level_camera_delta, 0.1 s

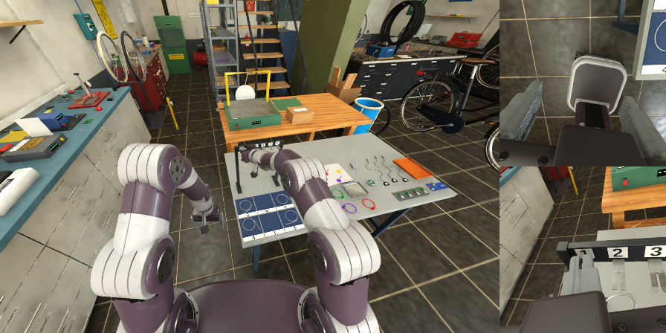R -34 528 674, -46 39 80, 88 10 46, 2. L -172 683 351, 0 100 0, 100 0 2, 94. Base. Camera 854, 0 69 73, 100 0 0

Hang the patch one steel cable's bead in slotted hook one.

R500501500500500500498 L500500500 B500500500
